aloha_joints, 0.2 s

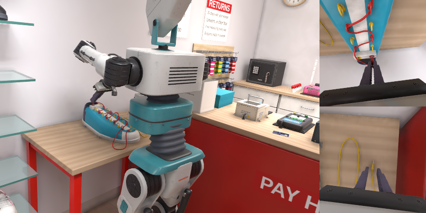R joints 88 40 -119 67 96 -53 26, 594 -332 797, 17 0 -99, 1 -100 0, 30. L joints 100 -2 -122 75 60 -64 -76, 647 5 929, 69 13 -72, -19 98 0, 7. Torso joints 384. Base. Camera -769 788 1357, 70 -67 -26, -67 -74 10
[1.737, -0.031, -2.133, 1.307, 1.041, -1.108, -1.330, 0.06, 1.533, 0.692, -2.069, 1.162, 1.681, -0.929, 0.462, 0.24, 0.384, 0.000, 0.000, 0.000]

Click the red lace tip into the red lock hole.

[1.721, -0.034, -2.139, 1.296, 1.032, -1.100, -1.326, 0.00, 1.531, 0.690, -2.068, 1.157, 1.683, -0.929, 0.459, 0.24, 0.384, 0.000, 0.000, 0.000]
